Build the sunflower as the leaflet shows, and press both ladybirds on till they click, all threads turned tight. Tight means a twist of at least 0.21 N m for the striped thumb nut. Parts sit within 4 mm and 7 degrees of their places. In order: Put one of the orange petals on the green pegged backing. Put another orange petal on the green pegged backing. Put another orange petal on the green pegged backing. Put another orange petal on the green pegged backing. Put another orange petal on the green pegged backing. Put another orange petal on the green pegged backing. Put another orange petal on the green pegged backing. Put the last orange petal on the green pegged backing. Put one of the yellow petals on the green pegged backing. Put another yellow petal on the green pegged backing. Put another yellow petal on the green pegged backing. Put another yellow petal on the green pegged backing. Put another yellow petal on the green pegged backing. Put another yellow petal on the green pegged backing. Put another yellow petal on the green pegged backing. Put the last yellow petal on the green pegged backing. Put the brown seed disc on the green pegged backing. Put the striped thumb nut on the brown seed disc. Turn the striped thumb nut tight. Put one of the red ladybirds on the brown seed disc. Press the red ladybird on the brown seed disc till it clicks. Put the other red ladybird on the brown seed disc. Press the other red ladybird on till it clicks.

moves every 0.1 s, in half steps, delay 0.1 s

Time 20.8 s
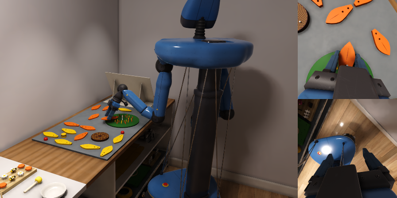C518 R610716747500600500591500542094e644657675 L434677682456588482461500592051e524666668

hold
hold
hold
L503502499
L503506499
L502512501
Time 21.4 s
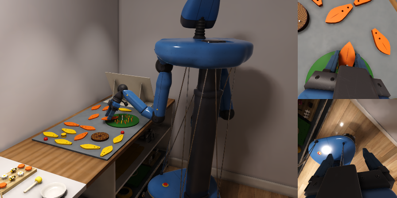C518 R610716747500600500591500542094e644657675 L434678682457588482461500592051e524666668

L502514501
L500514500
L500516500
L500516500
L500510500
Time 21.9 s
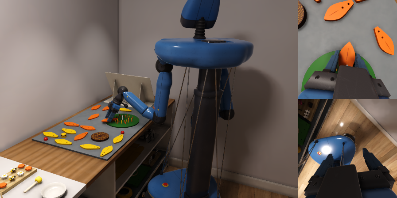C518 R610716747500600500591500542094e644657675 L434681682456588482461500592051e526666667

hold
hold
hold
L500500500500500500510
L500500500500500500509
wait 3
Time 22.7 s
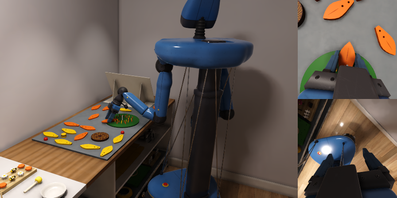C518 R610716747500600500591500542094e644657675 L434683682457588482461500592056e526666667

hold
L500490500
L500476500
L490474508501496498500
L469484520499490497500
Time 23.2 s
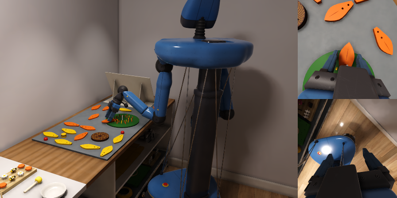C518 R610716747500600500591500542094e644657675 L434679683457588482461500592060e525666667

L445492535498482496510
L423492549497474493500
L407490562497468493500
L399490569496464495500
L404490573496462495500
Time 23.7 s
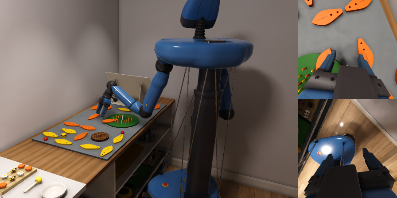C518 R610716747500600500591500542094e644657675 L418677693465590472444504583070e502661679

L416490573497462498500
L427492571498462499500
L444494571502464501500
L467498570504464505500
L503504567510468507500
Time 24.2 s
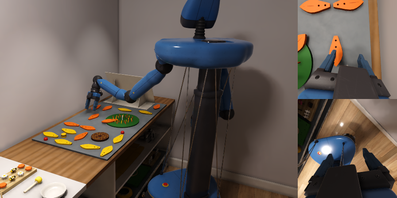C518 R610716747500600500591500542094e644657675 L396675713480589460418508557070e475640697

L535508565518474505500
L561512563528482502500
L569516562533488498500
L548516562533494494500
L515514563531500490500
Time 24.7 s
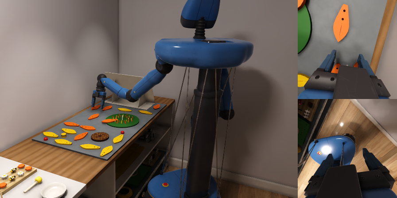C518 R610716747500600500591500542094e644657675 L407678733487596476407497537070e477640702

L482512570528504488500
L459508571525504485500
L453504558519504486500
L461500539513504492500
L475498522508502496500
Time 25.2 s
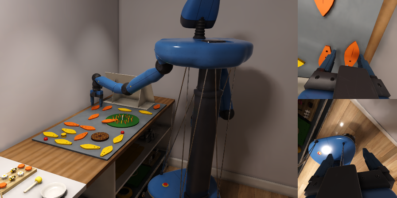C518 R610716747500600500591500542094e644657675 L400680750499600498408500539070e469629706

L488498511
hold
hold
hold
hold
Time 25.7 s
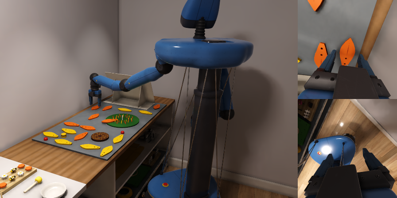C518 R610716747500600500591500542094e644657675 L398680752500600500408500539070e465622708

hold
L500500500
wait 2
L500500500
L498510499
L498520496
L499524497501500498500
L500522500
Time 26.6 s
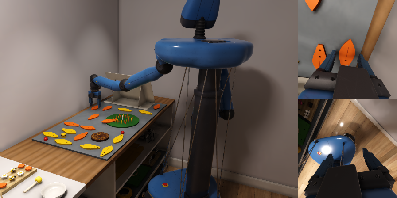C518 R610716747500600500591500542094e644657675 L397683752500600500408500539070e464622708

L500512500
hold
hold
L500498500500500500471
hold
hold
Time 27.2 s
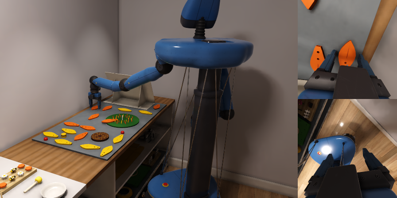C518 R610716747500600500591500542094e644657675 L397686752500600500408500539070e464622708

hold
hold
hold
L500498500
L500486500
L500474500
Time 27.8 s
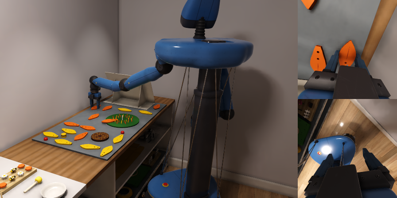C518 R610716747500600500591500542094e644657675 L397686752500600500408500539051e464622708

L500480500
hold
hold
hold
R500496500 L500496500
R500486500e500486500 L500484500e501488498
